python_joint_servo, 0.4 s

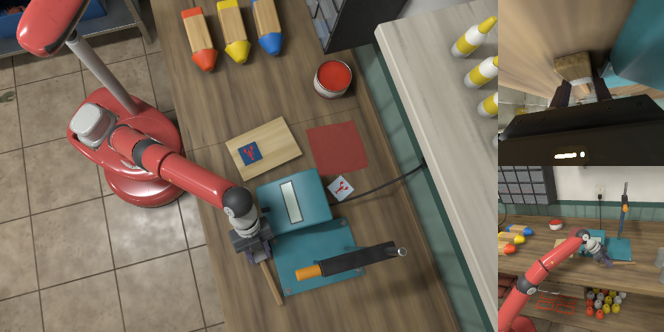R joints 8 35 13 37 -32 75 36, 739 -113 876, 52 -39 -76, 60 80 0, 39. Torso joints 175. Camera 704 -98 1866, -12 19 -97, 87 50 -1
arm.servo_j([0.133, 0.613, 0.227, 0.640, -0.561, 1.317, 0.633])
arm.gripper.move(0.039)
torso.move(0.175)

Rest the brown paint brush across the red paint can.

arm.servo_j([0.153, 0.607, 0.228, 0.594, -0.546, 1.353, 0.601])
arm.gripper.move(0.029)
